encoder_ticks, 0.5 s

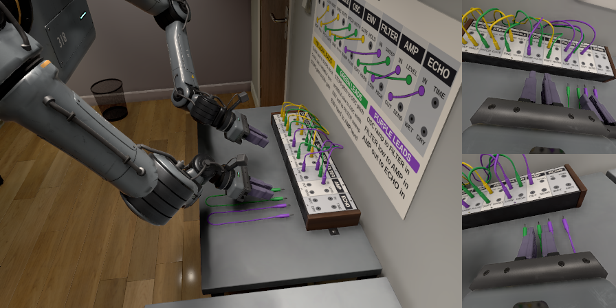R joints 36 5 -117 64 55 -61 -111, 459 15 42, 86 -1 -50, -1 -100 0, 16. L joints 46 41 -114 101 45 -56 -110, 470 169 111, 80 -2 -60, -2 -100 1, 16. Torso joints 670. Base. Camera 333 -645 729, 3 78 -63, 99 -9 -5
2453,2102,713,2779,2669,1351,790,16,2569,2512,751,3199,2555,1408,791,16,670,0,0,2048

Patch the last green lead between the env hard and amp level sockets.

2453,2102,713,2778,2668,1352,791,16,2538,2475,750,3117,2550,1438,828,16,670,0,0,2048
